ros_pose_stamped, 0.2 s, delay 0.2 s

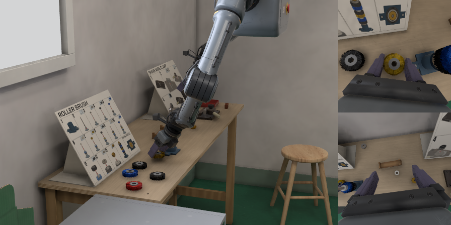R 401 -279 236, 60 5 -80, 9 -100 0, 94. L 382 113 35, 56 -22 -80, -36 -93 0, 56. Base. Camera -328 1934 709, 33 -91 -25, -94 -34 0
right_pose: {position: {x: 0.4012, y: -0.2791, z: 0.2356}, orientation: {x: -0.947, y: -0.043, z: -0.317, w: 0.014}}
right_gripper: {position: 0.0940}
left_pose: {position: {x: 0.3821, y: 0.1127, z: 0.0347}, orientation: {x: 0.932, y: -0.174, z: 0.314, w: 0.057}}
left_gripper: {position: 0.0556}
base: {forward: 0.0000, left: 0.0000, turn_left: 0.000}

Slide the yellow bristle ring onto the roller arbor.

right_pose: {position: {x: 0.4014, y: -0.2787, z: 0.2356}, orientation: {x: -0.947, y: -0.043, z: -0.317, w: 0.014}}
right_gripper: {position: 0.0936}
left_pose: {position: {x: 0.3813, y: 0.1051, z: 0.1160}, orientation: {x: 0.925, y: -0.210, z: 0.310, w: 0.070}}
left_gripper: {position: 0.0456}
base: {forward: 0.0000, left: 0.0001, turn_left: 0.000}
